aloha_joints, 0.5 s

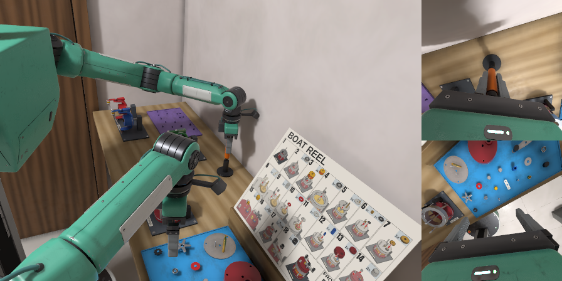R joints 69 54 -69 116 -99 98 -121, 518 -257 998, 0 0 -100, 0 -100 0, 110. L joints 66 32 -65 75 66 -94 33, 705 240 913, 2 0 -100, -7 -100 0, 19. Torso joints 680. Base. Camera 530 -764 1536, 9 86 -50, 100 -6 8
[1.144, 0.561, -1.142, 1.301, 1.158, -1.634, 0.572, 0.17, 1.208, 0.937, -1.209, 2.020, -1.736, 1.718, -2.109, 1.00, 0.680, 0.000, 0.000, 0.000]

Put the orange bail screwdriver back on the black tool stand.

[1.138, 0.564, -1.140, 1.302, 1.155, -1.622, 0.570, 0.41, 1.208, 0.937, -1.209, 2.020, -1.736, 1.718, -2.109, 1.00, 0.680, 0.000, 0.000, 0.000]
